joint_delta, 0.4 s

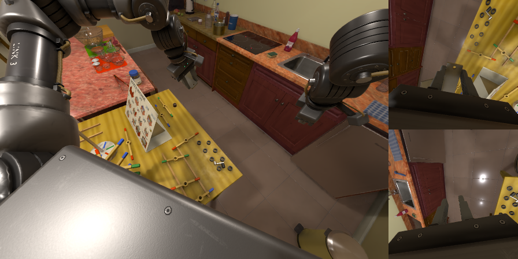R joints 128 16 -123 117 -75 0 117, 547 -223 420, 41 -29 -86, -81 32 -49, 26. L joints 116 40 -103 111 -70 5 -133, 568 223 433, 34 -18 -92, -83 40 -39, 36. Torso joints 936. Base. Head 22 54. Camera 118 28 763, 55 22 -81, 37 -93 0

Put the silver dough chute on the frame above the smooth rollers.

R500494502497499503503500 L500506500503500499497490 B500500552 E500500
